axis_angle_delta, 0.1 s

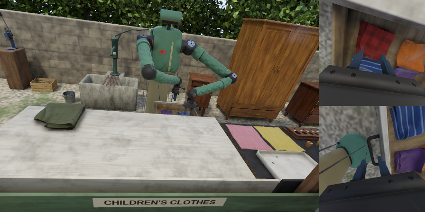R 269 148 787, 3 0 -100, 100 1 3, 33. L 530 241 765, 14 0 -99, 1 -100 0, 49. Base. Camera 1838 -256 1565, -86 14 -48, 9 99 12

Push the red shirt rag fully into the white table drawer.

right position: 0.0 0.0 0.0
left position: -0.3 0.1 0.1; rotation: 0.41 0.91 -0.05 0.3
base: 0.0 0.0 0.0
